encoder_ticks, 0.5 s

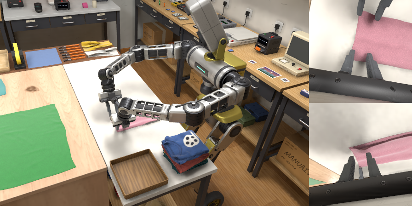R joints 80 31 -82 68 -73 72 -57, 557 -95 895, 1 51 -86, -100 1 0, 28. L joints 86 15 -93 59 -71 69 -51, 556 3 885, -2 -42 -91, -100 1 2, 28. Torso joints 367. Base. Camera 905 961 1767, -39 -71 -58, -89 45 5
2962,2398,1115,2821,1213,2862,1399,28,3032,2215,985,2720,1243,2827,1473,28,367,0,0,2048

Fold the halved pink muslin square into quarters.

2950,2394,1113,2811,1210,2852,1389,28,3020,2212,982,2715,1237,2816,1462,28,367,0,0,2048
